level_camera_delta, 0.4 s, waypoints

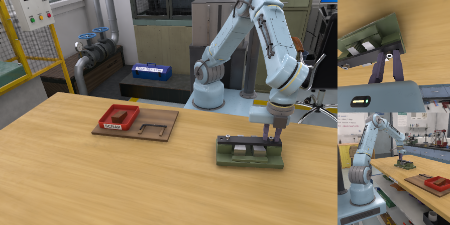R 279 469 579, 1 100 -1, 96 -1 -28, 19. Camera 549, -4 53 84, 100 7 0

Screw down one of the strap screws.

R499500508500393501500
